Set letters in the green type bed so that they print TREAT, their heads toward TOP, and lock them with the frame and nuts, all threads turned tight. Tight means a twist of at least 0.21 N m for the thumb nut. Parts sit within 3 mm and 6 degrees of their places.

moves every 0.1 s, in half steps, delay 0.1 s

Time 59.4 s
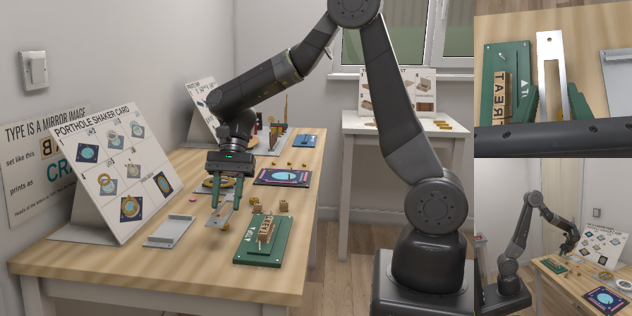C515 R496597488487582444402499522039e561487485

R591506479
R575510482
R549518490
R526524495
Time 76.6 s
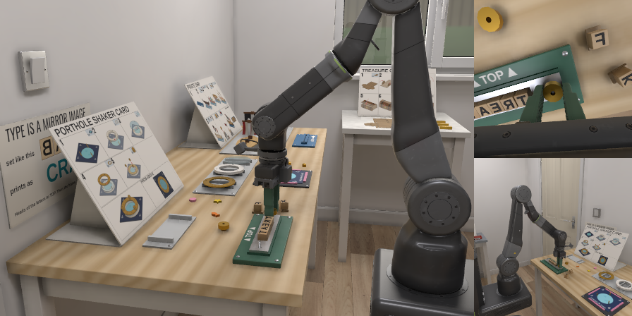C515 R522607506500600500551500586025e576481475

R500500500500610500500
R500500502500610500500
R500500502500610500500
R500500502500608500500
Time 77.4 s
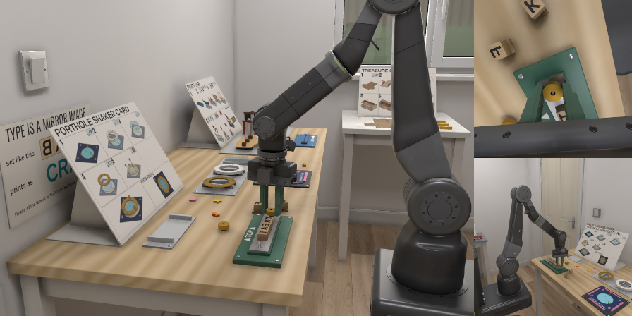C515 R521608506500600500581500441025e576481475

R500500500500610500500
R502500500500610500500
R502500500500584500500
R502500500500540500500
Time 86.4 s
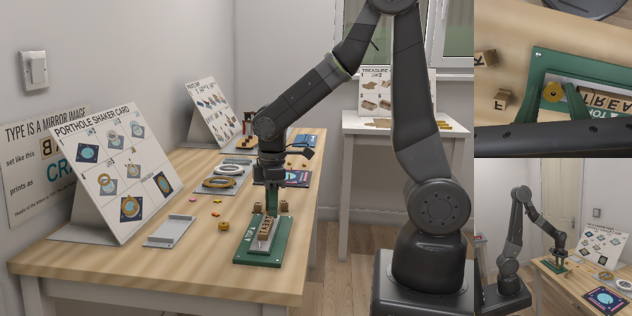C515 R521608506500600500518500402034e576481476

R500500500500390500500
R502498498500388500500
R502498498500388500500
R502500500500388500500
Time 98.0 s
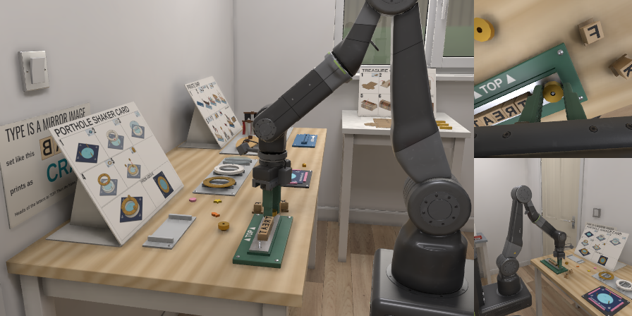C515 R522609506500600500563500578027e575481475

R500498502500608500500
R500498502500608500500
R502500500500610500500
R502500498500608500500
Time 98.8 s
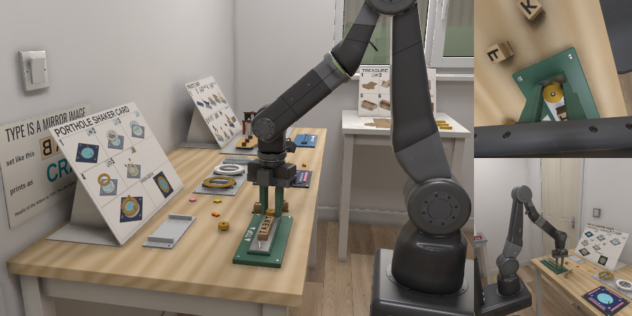C515 R522608506501600500584500445027e575481476

hold
R500500500500544500500
R500500498500588500500
R500500500500606500500
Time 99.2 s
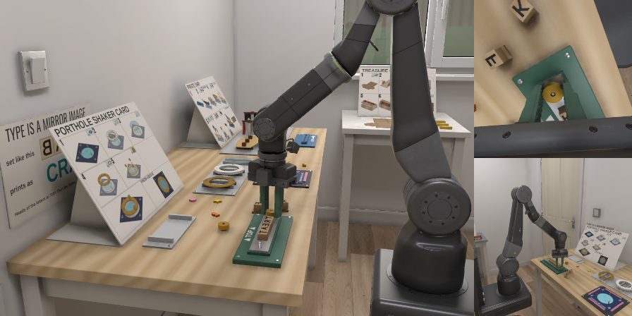C515 R522609506500600500575500434027e575481476

R500500500500598500500
R500500500500560500500
hold
R502498500
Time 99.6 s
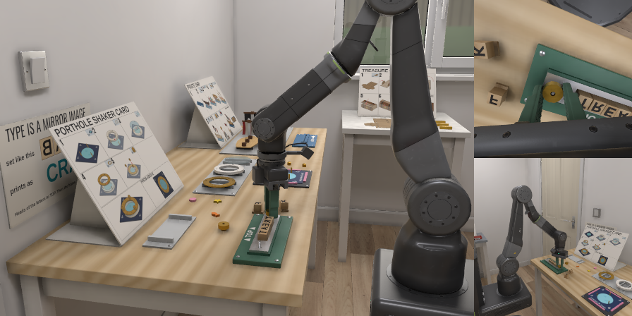C515 R521609506500600500520500402027e575481476

hold
R502498500500502500514
hold
hold
hold
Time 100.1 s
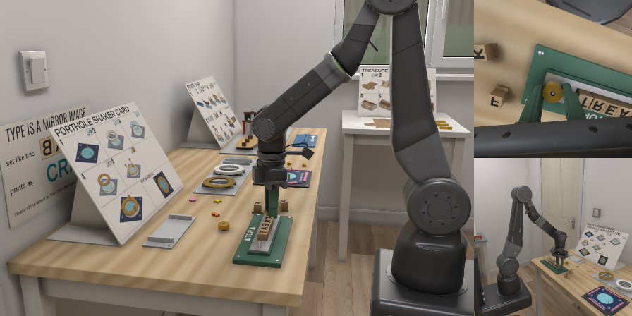C515 R521609506500600500518500402030e575481476

hold
hold
R500498500
R496482498502492500500
R490468497502478500500
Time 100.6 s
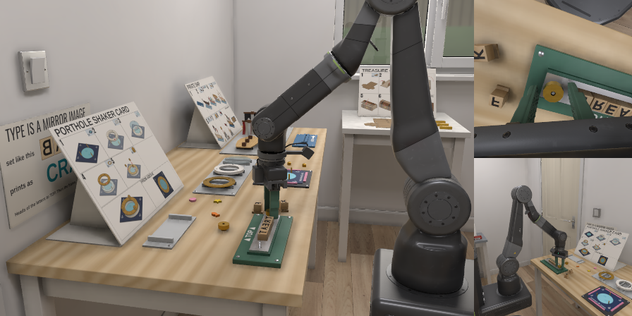C515 R521608506500600500518500402040e575481476

R482470495500452500500
R474478495500426500500
R468486492500412500500
R468492492500408500500
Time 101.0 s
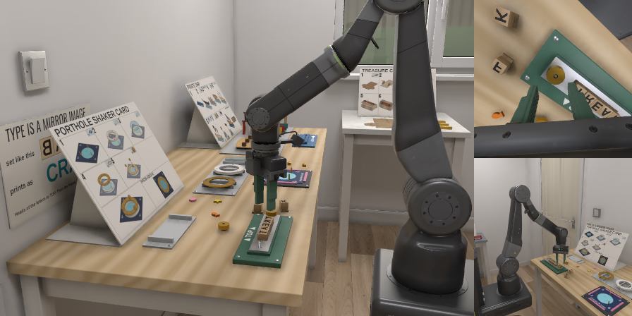C515 R517602505500600501558501418040e577480474

R468496492500408498500
R468496494500406500500
R470498494498406500500
R472498495500406500500
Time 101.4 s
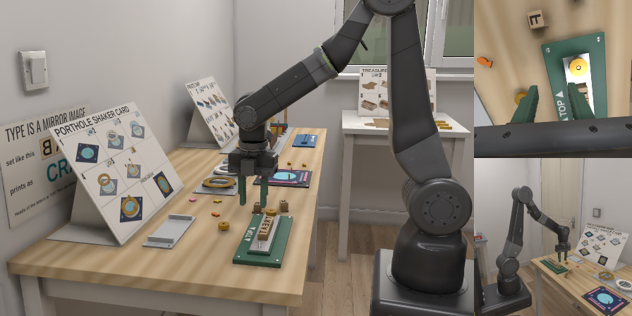C515 R509601504500600500597500475040e573481474

R470500492500406500500
R470502492500406500500
R470502494500408500500
R472504495500406500500
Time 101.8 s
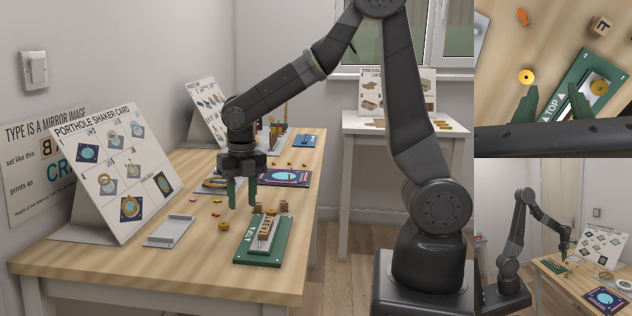C515 R503601502500600500589500545040e568483474

R470508492500406500500
R472510493500408500500
R474516495500410500500
R476522497500414500500
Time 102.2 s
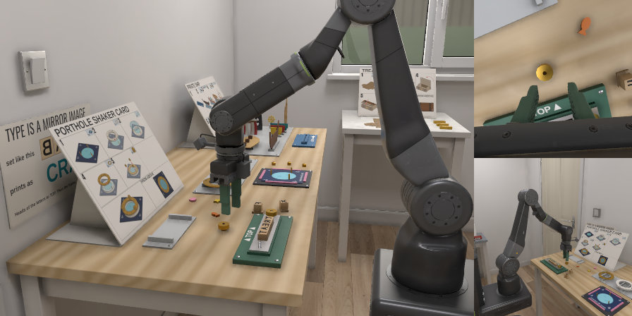C515 R496604501500600500539500592040e563485474

R480528497500428500500
R488532497500446500500
R496536498500470500500
R500536498
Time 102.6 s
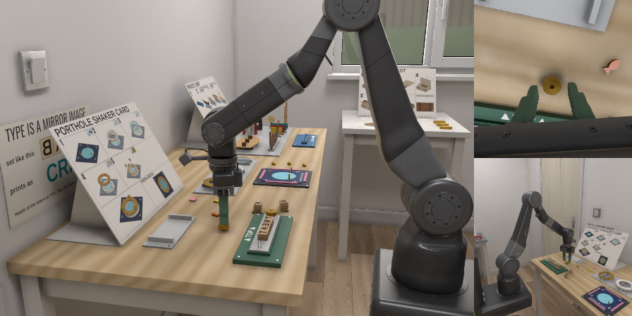C515 R492610500501600500492500600040e556488475

R502522500
R500506500500500502500
hold
hold
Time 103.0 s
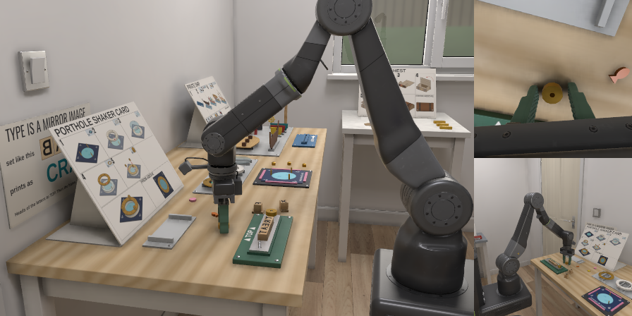C515 R492615500500600500490500599040e552490475

R504496498500502500478
hold
hold
R502498500
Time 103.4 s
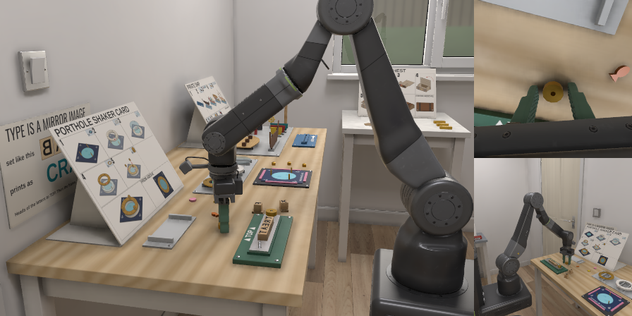C515 R492614500500600500491500600032e553490475

hold
hold
hold
R502494500500498500504
R502478500500492500500
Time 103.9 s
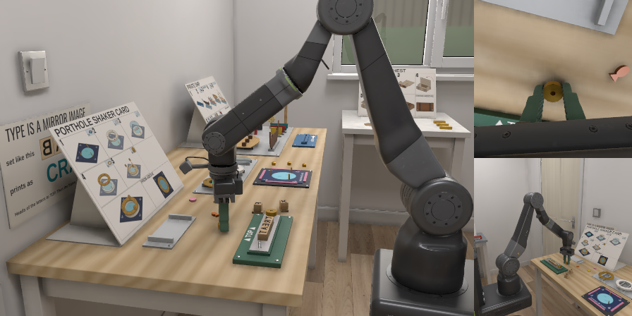C515 R492614500500600500491500600025e553490475

R502458498500480500500
R504448492500454500500
R511450485500428500500
R515458475500414500500
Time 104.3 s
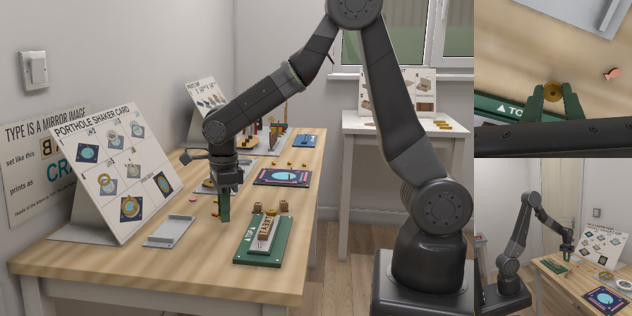C515 R493607499500600500472500596025e558487474

R520468467500410500500
R522476461500408500500
R524482459498408500500
R524488461498408500500
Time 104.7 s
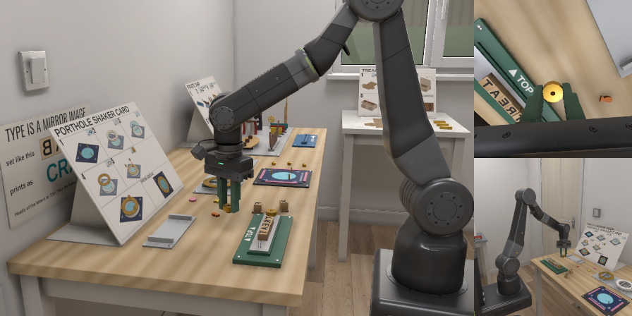C515 R496599492500600500418500558025e566483471

R524492461500408500500
R524496459500408500500
R524498459500408500500
R524500459500408500500
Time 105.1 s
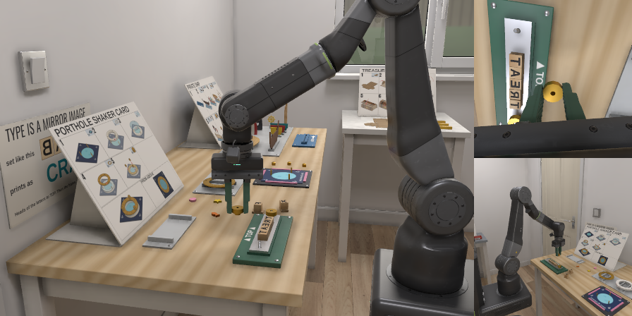C515 R501598484500600500400500491025e572481468

R524500457500410500500
R526500455500412500500
R526502455498416500500
R526506457498430500500
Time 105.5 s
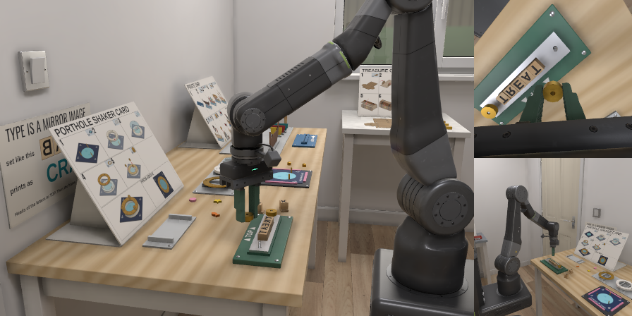C515 R507598474500600501428500430025e577480465

R524510461500448500500
R518516469500472500500
R513522479
R506516490
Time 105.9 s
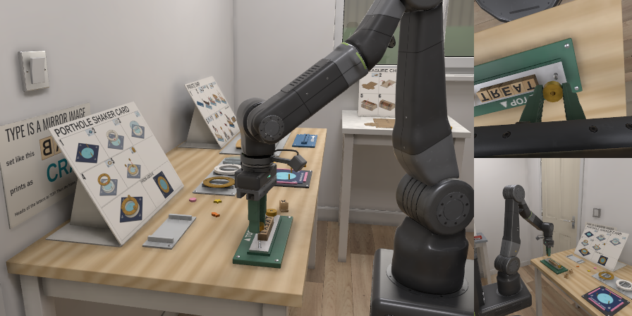C515 R511601466500600501461501408025e580480463

hold
hold
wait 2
R500500500
R500504500
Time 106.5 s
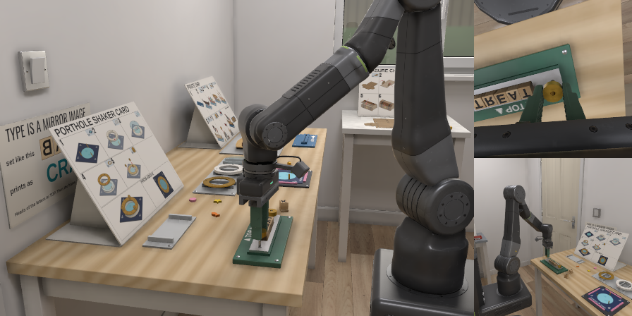C515 R512603464500600500461500408025e579480463

R500508500
R500510500
R500512502
R502510502
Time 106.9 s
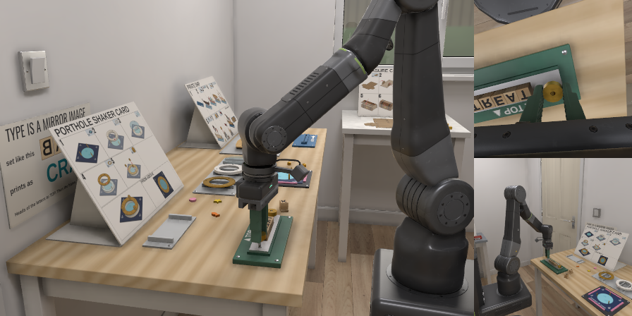C515 R512605464500600500461500408025e577480462

R502510500
R500510500
R500510500
R502506500500532500500
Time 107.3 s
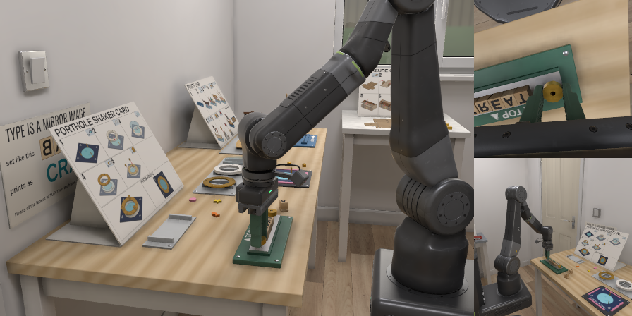C515 R512607465500600500461500408025e575481462

R500502500500578500500
R500502500500604500500
R502502500500610502500
R502502500500612502500
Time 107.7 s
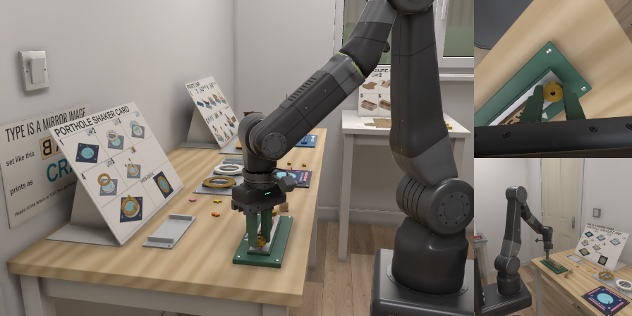C515 R512607465500600500417500444025e575481462

R500502500500612500500
R500502500498612500500
R500502500500612500500
R500502500500612500500
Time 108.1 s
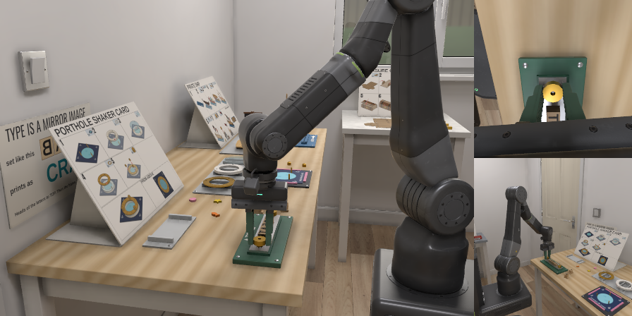C515 R512608465500600500403500525025e575481462

R500502500500612500500
R500502498500612500500
R500502498500610500500
R500502500500610500500
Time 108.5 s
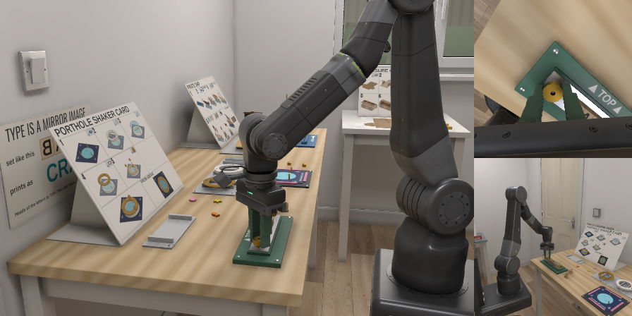C515 R512608465500600500453500588025e575481462

R500502500500612502500
R500502500500612500500
R500502500500612500500
R500502500500612500500
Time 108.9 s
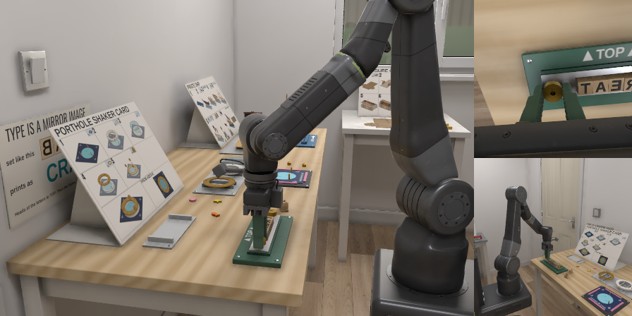C515 R512608464500600500534500594025e575481462

R500502500500612500500
R500502500500612500500
R500502500500610500500
R500502500500610500500
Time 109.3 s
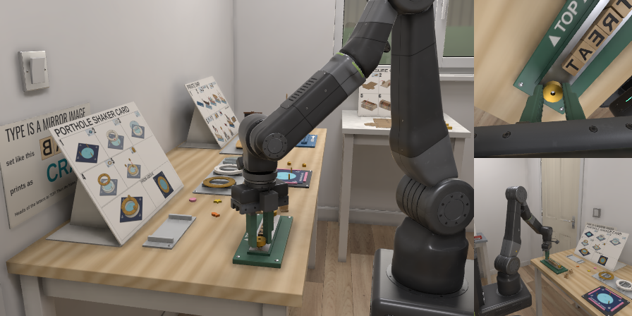C515 R512608464500600500593500538025e575481462

R500502500500612500500
R500502500500612500500
R500502500500612500500
R500502500500612500500
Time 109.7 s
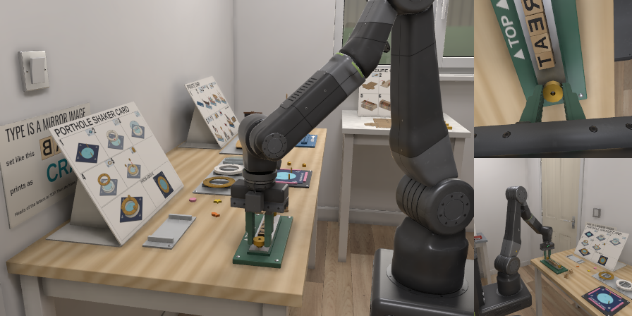C515 R512608464500600500590500457025e575481462

R500502500500610500500
R500502500500578500500
R500502500500534500500
hold
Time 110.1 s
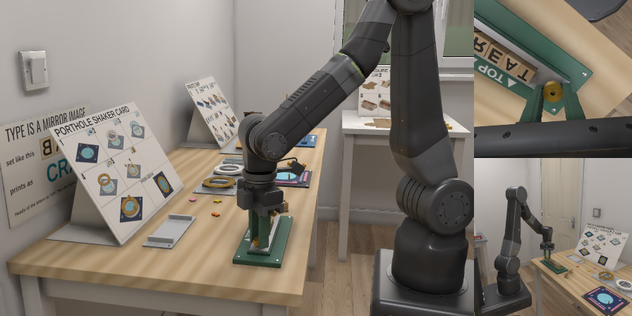C515 R512608464500600500545500411025e575481462

hold
R500500500
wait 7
R500500500500500500510
R500500500500500500509
hold
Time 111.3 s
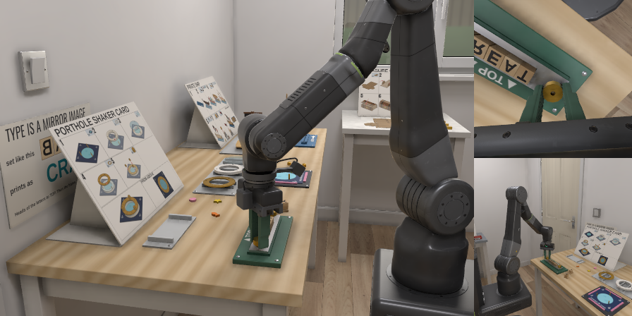C515 R512608464500600500544500410027e574481462

hold
R502498500500496500500
R502498500500462500500
R502498502500420500500
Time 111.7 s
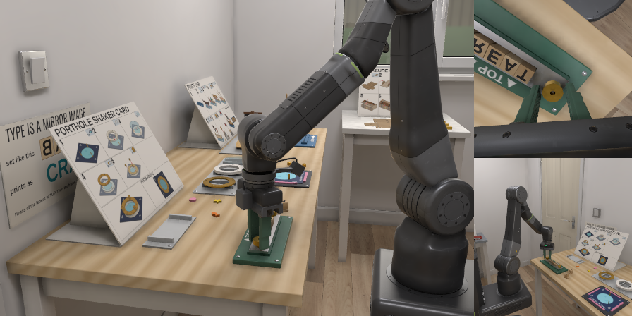C515 R512608464500600500548500412034e574481462

R502498502500398502500
R502498500500392502500
R502498500500390500500
R502500500500390500500
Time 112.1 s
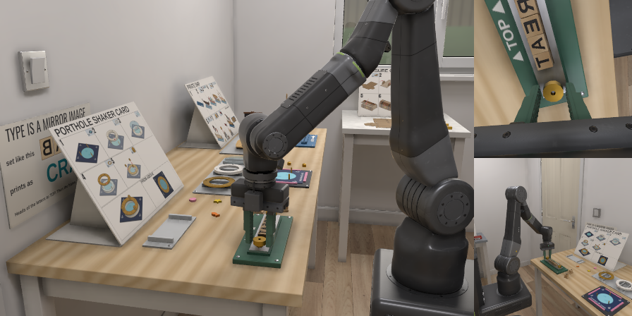C515 R512607464500600500595500470034e575481462

R502500500500390500500
R502500500500390500500
R500500500500390500500
R500500502500392500500
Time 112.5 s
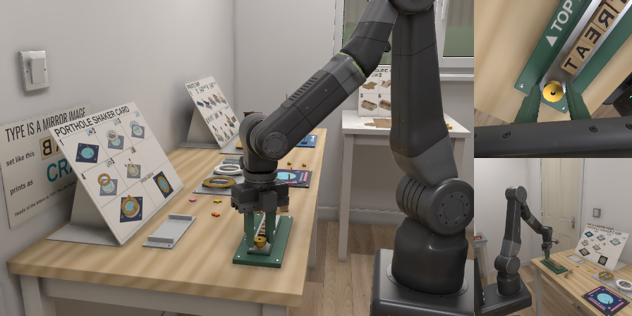C515 R512607464500600500586500551034e575481462

R500498502500392500500
R502498500500390500500
R502500500500390500500
R502500500500390500500
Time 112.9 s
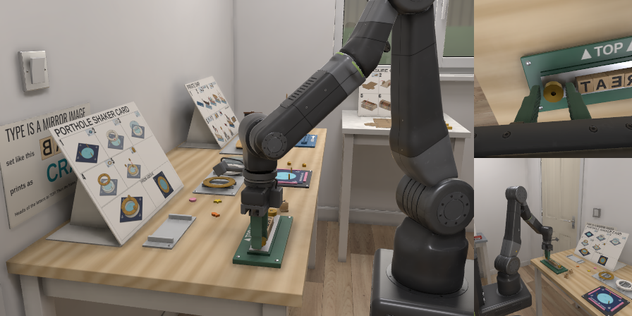C515 R512607464500600500521500598034e575481462

R500500500500392500500
R500498500500392500500
R500498500500390500500
R502500502500390502500
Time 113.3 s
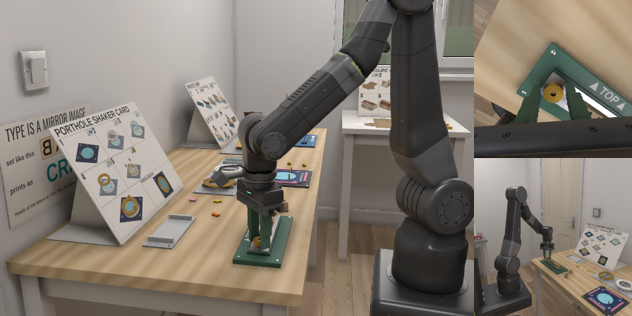C515 R512607464500600500443501582034e575481462

R502500502500390502500
R502498500500390500500
R500498500500392500500
R500500500500392500500
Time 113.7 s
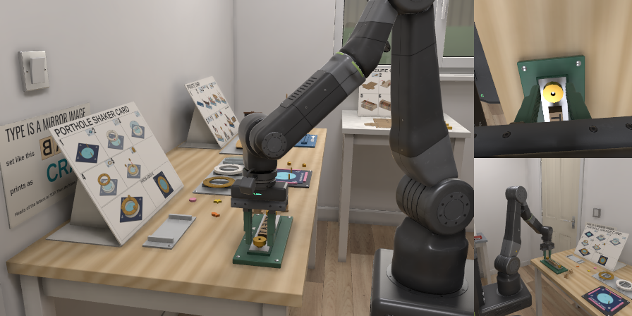C515 R512607464500600500401500513034e575481462

R500500500500390502500
R502500500500390502500
R502500502500390500500
R500498502500394500500
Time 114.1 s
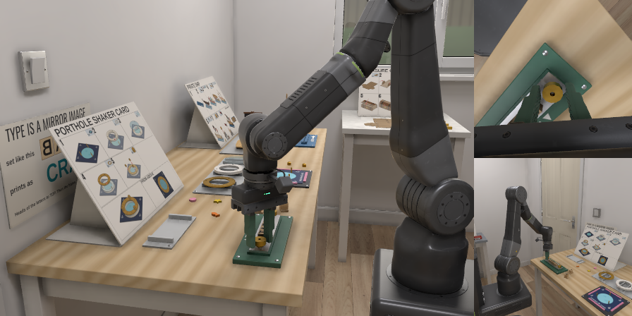C515 R512607464500600500424500435034e575481462

R500498500500428500500
hold
R502500500
R502500500500500502500
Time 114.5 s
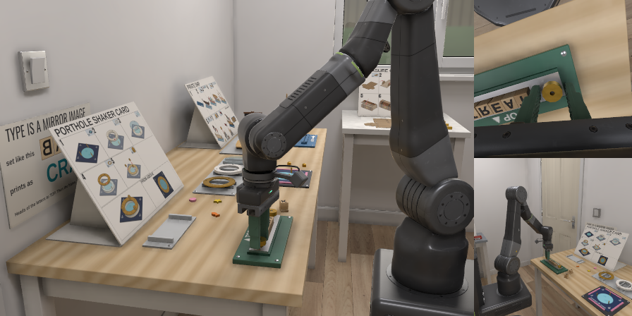C515 R512607464500600500457500410034e575481462

hold
R502500500500500500500
R500500502500500500487
hold
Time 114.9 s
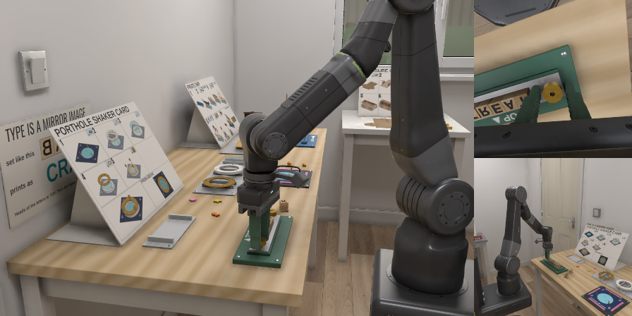C515 R512608464500600500457500410034e575481462

hold
hold
R502498500500504500500
R502498500500538500500
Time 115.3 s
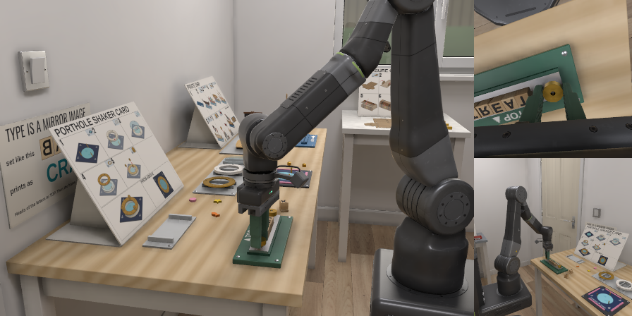C515 R512607465500600500457500410026e575481462

R502498500500580500500
R502498500500604500500
R502498500500610500500
R502498500500610500500
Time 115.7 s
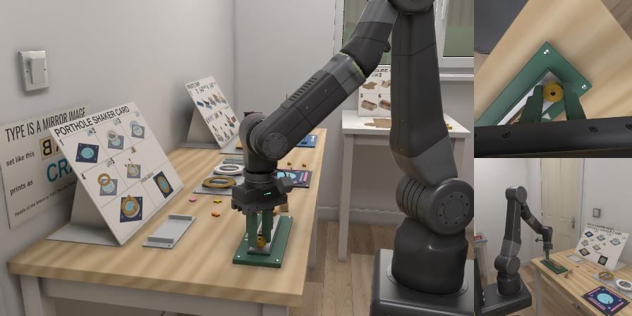C515 R512608465500600500413500451026e575481462

R500500500500610500500
R500500500500610500500
R500500500498612500500
R500500500498612500500
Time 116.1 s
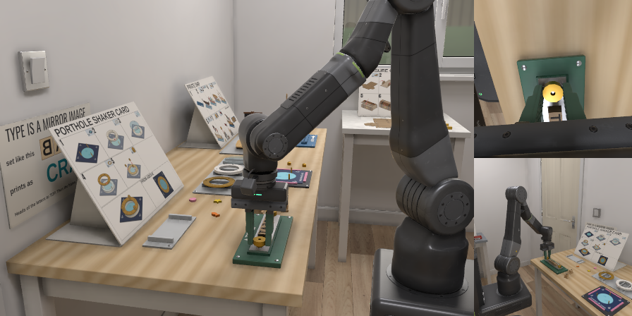C515 R512608465500600500405500531026e575481462

R500500500500610500500
R500500500500610500500
R500500500500610500500
R500500500500610500500
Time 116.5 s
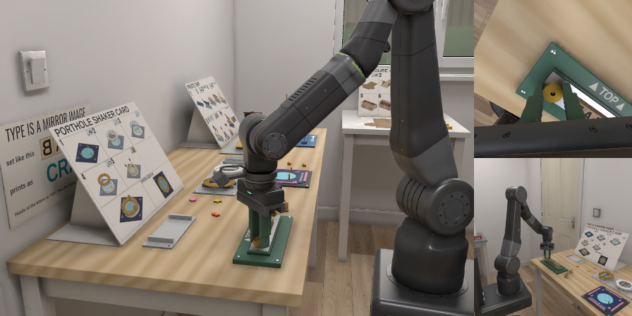C515 R512608464500600500460500592025e575481462

R500500500500610500500
R500500500500610500500
R500500500500610500500
R500500500500612500500
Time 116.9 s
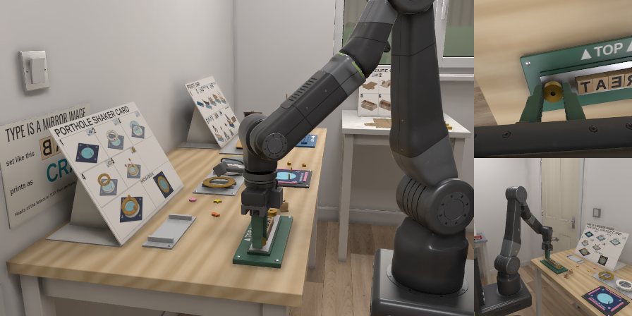C515 R512608464500600500541500591025e575481462

R500500500500612500500
R500500500500610500500
R500500500500610500500
R500500500500610500500
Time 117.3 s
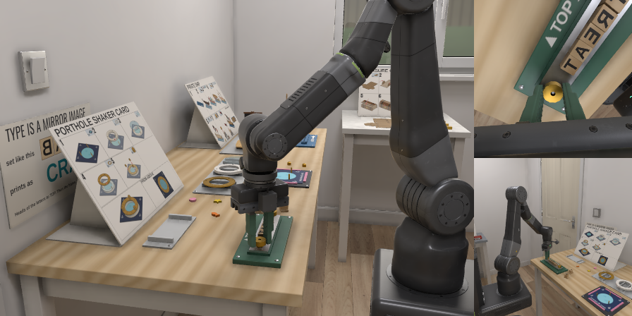C515 R512608464500600500595500531025e575481462

R500500500500610500500
R500500500500610500500
R500500500500610500500
R500500500500610500500
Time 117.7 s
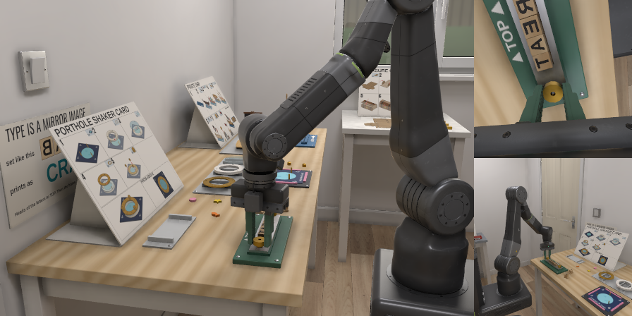C515 R512608464500600500587500450025e575481462

R500500500500608500500
R500500500500574500500
R500500500500530500500
hold
